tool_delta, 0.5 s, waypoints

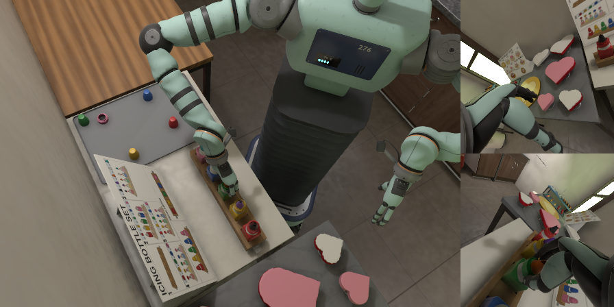R 61 1027 396, 1 100 1, 50 1 -87, 30, tips 12 18 104, 18 61 105, 3 60 104. L 460 893 297, 0 100 0, 31 0 95, 81, tips 13 10 103, 18 -89 104, 3 -90 105. Base. Camera 1137, 6 90 44, 100 -7 0

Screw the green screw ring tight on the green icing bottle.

R498500501498499618485t504529490i499481494m500492497 L500501499500500500500 B500500500
